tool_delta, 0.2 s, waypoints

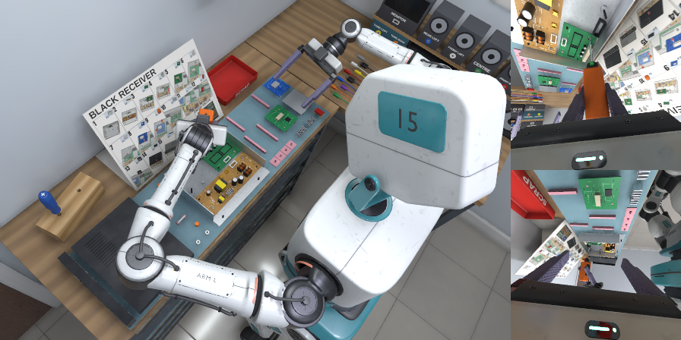R 240 905 810, -64 57 -52, 63 0 -77, 128. L -22 914 657, 5 70 71, -100 0 8, 42. Base. Camera 1109, 12 87 48, 99 -14 0

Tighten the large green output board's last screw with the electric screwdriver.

R500500500 L502499502500500500490 B500500500
